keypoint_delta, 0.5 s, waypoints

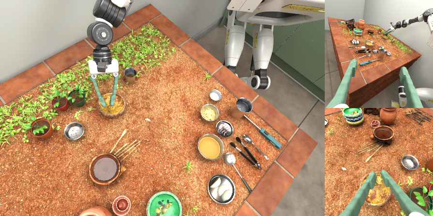R -127 724 365, 9 75 -65, -95 -13 -28, 14. L 787 566 339, -93 37 -2, -8 -15 99, 124. Camera 811, 11 89 44, 99 -12 0

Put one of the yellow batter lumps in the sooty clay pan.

R543488350422494486430500521 L499500499501501501501501501
